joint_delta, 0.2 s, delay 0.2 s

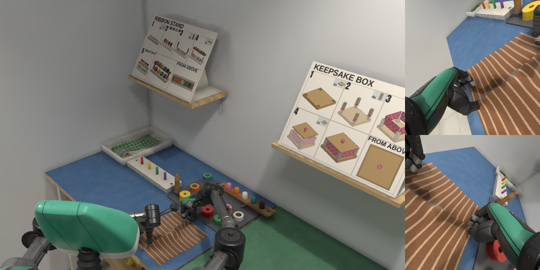R joints 102 33 -86 47 111 -56 -40, 744 -213 15, 0 4 -100, 70 72 3, 0, tips 16 43 122, 21 57 125, 4 57 125, -13 51 122, -28 53 109. L joints 108 2 -96 76 55 -98 112, 609 -52 27, 4 -1 -100, -78 -62 -2, 38, tips 15 -21 124, 21 -73 125, 4 -74 125, -13 -74 122, -28 -76 109. Torso joints 114. Base. Camera -679 -285 1165, 88 1 -47, 2 -100 1

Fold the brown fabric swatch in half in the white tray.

R498499499498500499499500t501512495i499489496m501496499r500500500l500500500 L494500497497495505500501t500500500i500500500m500500500r500500500l500500500
